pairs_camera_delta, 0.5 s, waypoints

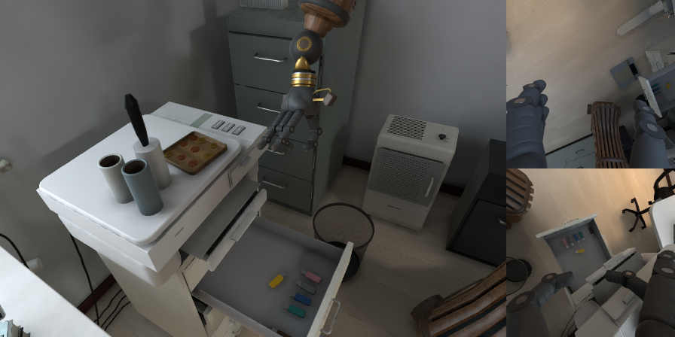R 107 -44 740, -6 99 12, -76 3 -65, 42, tips 0 -32 130, 23 99 132, 0 27 130, -23 99 132. L 156 344 140, 7 76 65, -39 -58 72, 126, tips 0 76 145, 23 -74 147, 0 -74 147, -23 -74 147. Camera 852, -7 -76 -65

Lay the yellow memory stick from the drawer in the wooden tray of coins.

R: position x=+63 y=+41 z=+34 rotation rx=-8.0 ry=+23.8 rz=+20.9 grip=-2 thumb thumb_x=+0 thumb_y=+2 thumb_z=-1 index index_x=+0 index_y=+3 index_z=-3 middle middle_x=+0 middle_y=+0 middle_z=+0 ring ring_x=+0 ring_y=+3 ring_z=-3 | L: position x=+0 y=+0 z=+0
